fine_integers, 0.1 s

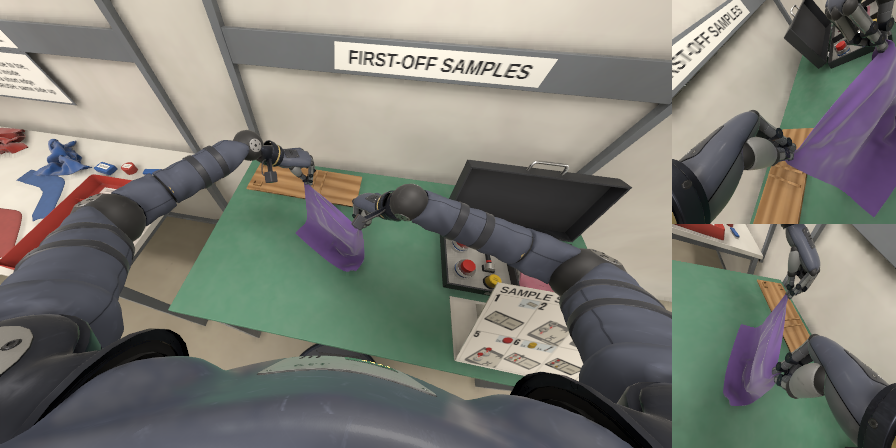R 479 -28 1085, -6 4 -100, 82 57 -2, 0, tips 17 44 124, 26 52 126, 5 39 120, -10 43 56, -22 42 51. L 632 152 1087, 13 -11 -99, -49 86 -16, 0, tips 16 -44 125, 26 -52 126, 6 -46 125, -10 -43 56, -22 -41 51. Base. Head 6 57. Camera 120 7 1639, 54 5 -84, 10 -100 0
47869,-2808,108529,-14260,-27191,-148,0,1726,4368,12367,2590,5202,12626,507,3940,12047,-1010,4275,5572,-2193,4185,5071,63206,15209,108721,-7816,29379,-2159,0,1606,-4353,12546,2584,-5173,12618,606,-4649,12517,-992,-4287,5598,-2164,-4136,5076,0,0,0,996,9992

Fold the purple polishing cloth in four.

49122,-3905,107114,-14324,-27290,-101,0,1841,6933,11078,1838,3378,11759,406,3402,11708,-1061,4210,5620,-2155,4184,5073,64430,14131,107280,-7804,29307,-2300,3,1903,-7612,11023,1826,-3267,11785,424,-3374,11684,-1005,-4313,5586,-2122,-4137,5069,2,0,-5,1024,9981
